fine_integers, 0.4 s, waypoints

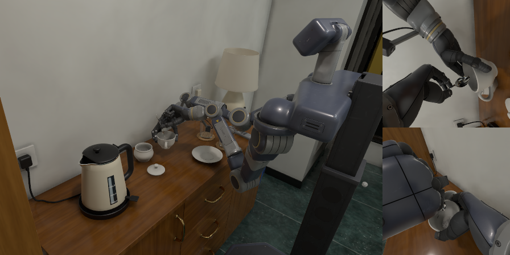R 584 119 893, -55 53 -64, 70 72 -1, 77, tips 15 1 125, 21 93 126, 4 92 126, -12 90 122, -28 91 109. L 585 147 977, 41 80 -44, -91 41 -11, 2, tips 15 -37 125, 24 -54 126, 6 -54 125, -10 -42 57, -22 -42 51. Camera -128 932 1529, 51 -72 -47, -79 -61 8
58368,11943,89327,-8731,-21311,-3950,7677,1533,72,12462,2105,9261,12557,393,9236,12558,-1239,9016,12170,-2765,9075,10868,58546,14669,97663,-11887,17080,6018,206,1523,-3729,12470,2403,-5427,12553,597,-5442,12539,-1014,-4219,5674,-2182,-4158,5108

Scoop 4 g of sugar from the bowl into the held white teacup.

58381,11980,89342,-8744,-21269,-4007,6237,1703,1288,12556,2071,8168,12656,401,9228,12557,-1244,8977,12171,-2799,9216,10810,58525,14669,97746,-11896,17099,6048,0,1622,-4515,12250,2256,-5048,12416,562,-5162,12394,-1046,-4162,5663,-2119,-4075,5151
